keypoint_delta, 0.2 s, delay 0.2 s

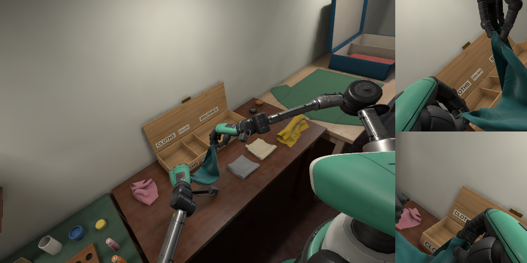R -16 612 604, -44 90 -1, -75 -36 55, 0, tips 16 45 122, 21 57 125, 5 56 124, -12 53 122, -27 55 109. L -147 666 501, -8 86 50, 15 51 -85, 0, tips 17 -45 121, 22 -58 125, 5 -57 124, -12 -54 122, -28 -55 109. Base. Camera 1692, -10 65 75, 99 15 0

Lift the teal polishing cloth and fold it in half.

R505461483503500541503497538t501512495i499491496m500497499r500501500l500500500 L507538517511510476513514478t501490496i498510496m499502499r500501500l500500500 B500500500
